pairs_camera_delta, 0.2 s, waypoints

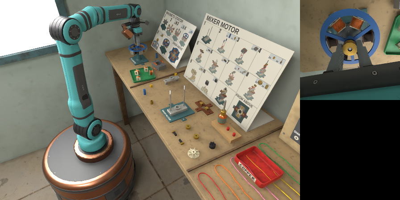R -92 -405 1575, 7 78 62, 49 52 -70, 27. Camera 802, -7 -78 -63

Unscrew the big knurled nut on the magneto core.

position x=+0 y=-1 z=-1 rotation rx=-0.9 ry=-9.4 rz=-7.5 grip=+11
